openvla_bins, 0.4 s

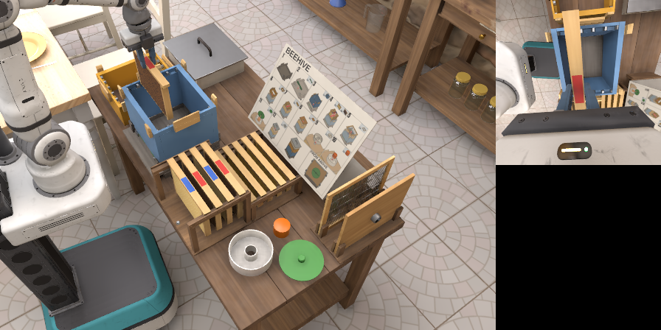R -301 -312 1375, 1 61 79, 84 -44 33, 22. Base. Camera 1288, 0 -61 -79

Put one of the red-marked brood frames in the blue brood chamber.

128 173 188 132 126 129 23 128 128 128
